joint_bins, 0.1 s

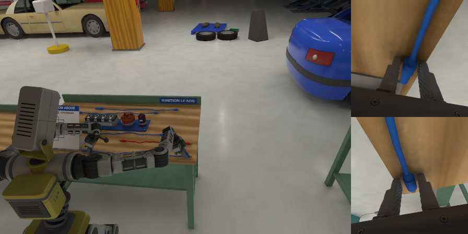R joints 68 78 -81 77 -121 81 -79, 394 -635 15, -5 -48 -87, 99 -11 0, 26. L joints 89 -5 -108 64 -95 98 -27, 473 20 15, 6 46 -89, -99 12 0, 28. Torso joints 388. Base. Camera -667 -643 1013, 83 5 -55, 2 -100 -6

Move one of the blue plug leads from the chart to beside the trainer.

128 129 128 129 128 128 128 0 128 129 128 129 128 128 129 0 128 128 128 128
